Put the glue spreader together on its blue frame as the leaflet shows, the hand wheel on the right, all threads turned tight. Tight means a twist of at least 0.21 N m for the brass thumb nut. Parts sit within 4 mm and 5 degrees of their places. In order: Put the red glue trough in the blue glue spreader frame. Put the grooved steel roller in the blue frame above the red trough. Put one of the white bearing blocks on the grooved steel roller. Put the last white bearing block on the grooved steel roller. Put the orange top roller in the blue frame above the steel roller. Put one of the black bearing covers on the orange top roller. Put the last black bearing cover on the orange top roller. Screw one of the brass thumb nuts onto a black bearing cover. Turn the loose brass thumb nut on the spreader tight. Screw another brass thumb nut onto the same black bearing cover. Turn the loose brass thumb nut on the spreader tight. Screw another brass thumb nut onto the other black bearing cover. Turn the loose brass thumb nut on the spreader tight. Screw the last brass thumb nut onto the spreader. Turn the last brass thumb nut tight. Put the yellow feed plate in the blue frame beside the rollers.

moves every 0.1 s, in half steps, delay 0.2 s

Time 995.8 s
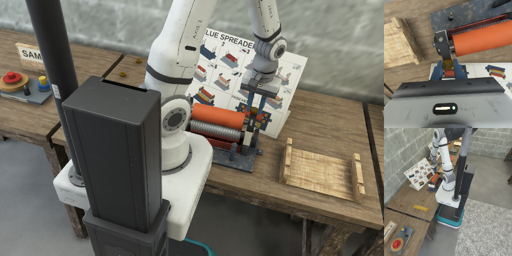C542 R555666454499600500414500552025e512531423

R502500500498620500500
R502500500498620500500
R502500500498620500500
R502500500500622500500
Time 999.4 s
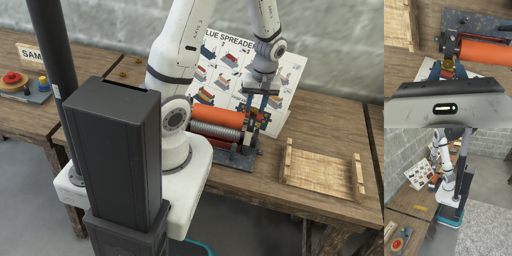C542 R555666454500600500400500494034e512531424

R500498500500380500500
R500500500500380500500
R500500500500380500500
R500500500500388500482
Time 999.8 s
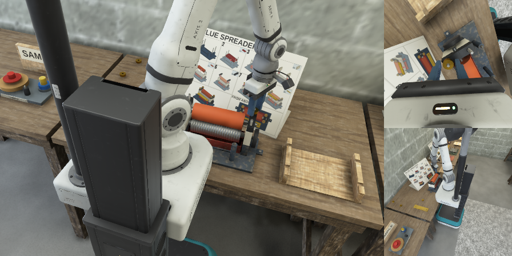C542 R555666454500600499438499421034e512531424

R500500500502426500500
R500500500502468500500
R500500500500494500500
hold
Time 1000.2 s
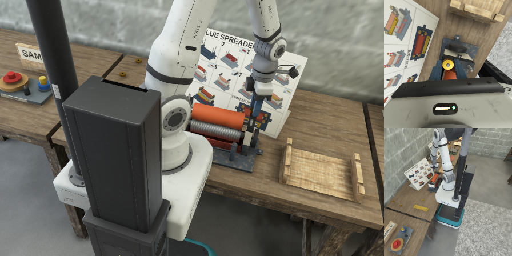C542 R555666454500600500507500400027e512531424

hold
hold
hold
R500500500500548500500
R500500500500594500500
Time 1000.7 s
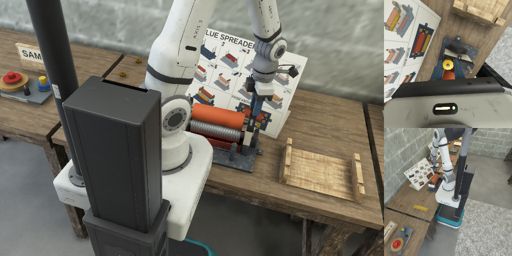C542 R555667454500600500510500400025e512531424

R500500500500618500500
R500500500500618500500
R500500500500620500500
R500500502500620500500
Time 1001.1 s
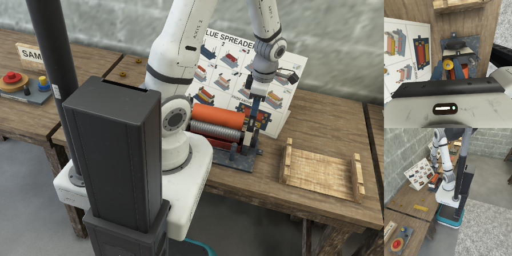C542 R555667454500600500459500409025e512531423

R500500502500620500500
R500500502500620502500
R500500502500620502500
R502500502500620500500
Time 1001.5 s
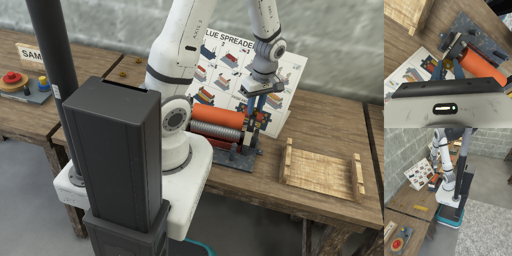C542 R555667454500600500404500471025e512531423

R502500502500620500500
R502500502500620500500
R502500502500620500500
R502500500500620500500
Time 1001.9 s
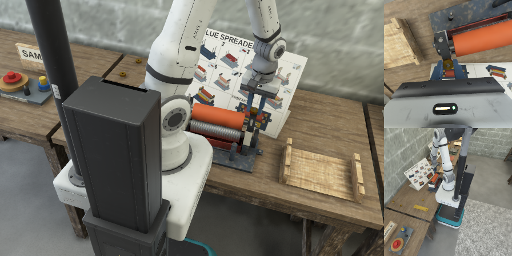C542 R555667454500600500415500552025e512531424

R504500501500620500500
R504500501500620500500
R504500501500620500500
R504500501500620500500
